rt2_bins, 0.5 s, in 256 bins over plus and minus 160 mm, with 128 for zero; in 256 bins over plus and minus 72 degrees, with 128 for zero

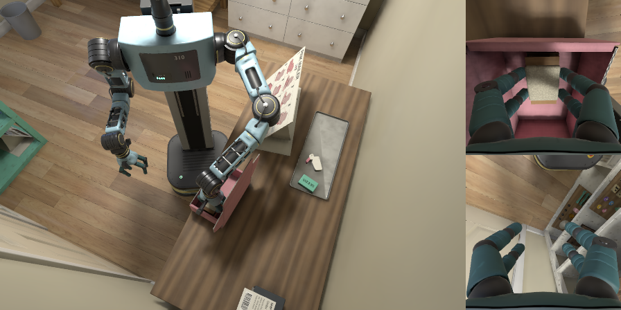R 318 -235 -21, 13 13 -98, -1 99 13, 61, tips 18 -38 131, 19 39 131, -19 38 131, -19 -39 131. L 530 107 58, 0 0 -100, -59 -81 0, 43, tips 19 28 130, 19 -31 131, -19 -30 131, -19 30 131. Base. Camera 872 149 1113, -46 5 -89, 9 100 0

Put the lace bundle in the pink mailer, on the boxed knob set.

0 128 128 128 128 128 128 117 128 128 128 128 128 128 128 128 128 128 128 128 128 128 125 128 128 128 128 128 145 131 128 105 133 128 107 133 128 148 132 128 128 128
